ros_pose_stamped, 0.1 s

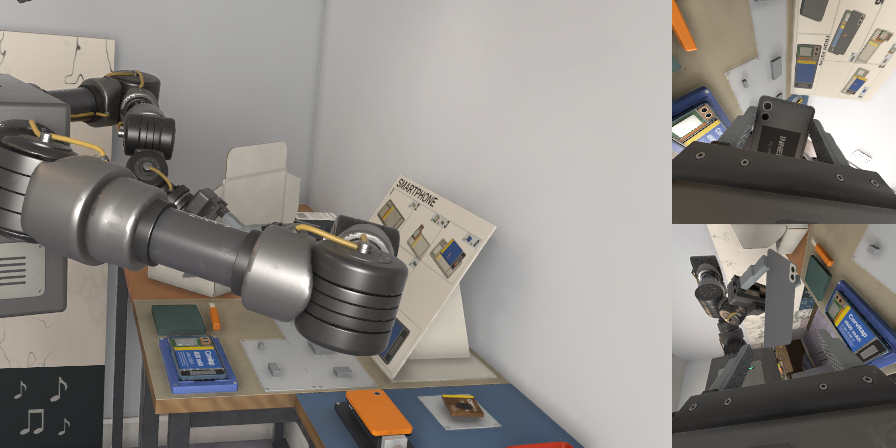R 423 -99 987, -30 92 -26, 21 -20 -96, 90. L 470 36 954, 59 -58 -57, 46 -33 82, 73. Camera -146 -1227 1366, 52 82 -23, 85 -52 9
right_pose: {position: {x: 0.4226, y: -0.0988, z: 0.9869}, orientation: {x: -0.774, y: -0.180, z: 0.053, w: 0.604}}
right_gripper: {position: 0.0901}
left_pose: {position: {x: 0.4700, y: 0.0360, z: 0.9535}, orientation: {x: 0.801, y: 0.377, z: 0.160, w: 0.437}}
left_gripper: {position: 0.0731}

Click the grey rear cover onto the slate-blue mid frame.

right_pose: {position: {x: 0.4307, y: -0.1067, z: 1.0028}, orientation: {x: -0.734, y: -0.109, z: 0.058, w: 0.668}}
left_pose: {position: {x: 0.4745, y: 0.0049, z: 0.9731}, orientation: {x: 0.770, y: 0.309, z: 0.163, w: 0.534}}
left_gripper: {position: 0.0684}
